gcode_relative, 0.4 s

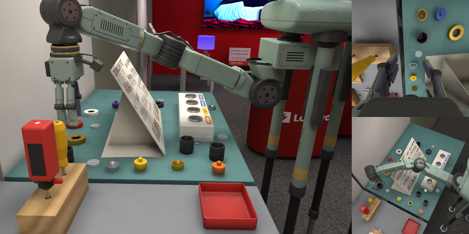R 792 298 165, -1 0 -100, 0 -100 0, 61. Base. Camera 539 983 413, -1 -94 -34, -100 0 3

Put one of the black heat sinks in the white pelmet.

G91 G1 X39.0 Y-36.6 Z-36.0 A0.1 B0.1 C0.0 S60.8
